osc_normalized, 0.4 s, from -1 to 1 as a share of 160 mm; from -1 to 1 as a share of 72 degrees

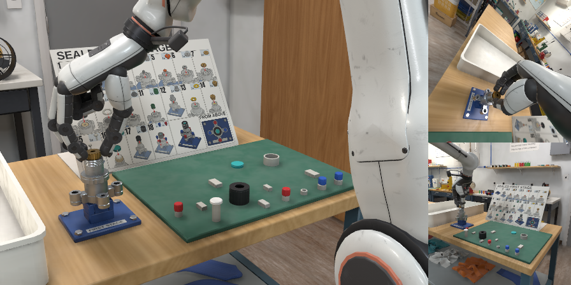R 621 49 144, 12 1 -99, 37 93 5, 18, tips 21 47 176, 34 87 177, 8 87 177, -14 60 80, -31 59 73. Base. Camera -97 340 406, 75 -57 -32, -61 -79 0

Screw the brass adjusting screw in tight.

[-0.002, 0.008, 0.006, 0.004, 0.000, -0.327, 0.95, 0.000, -0.015, 0.007, 0.000, 0.012, 0.002, 0.006, 0.008, 0.002, -0.001, 0.008, 0.000, 0.000, 0.000, 0.000, 0.000, 0.000, 0.000]
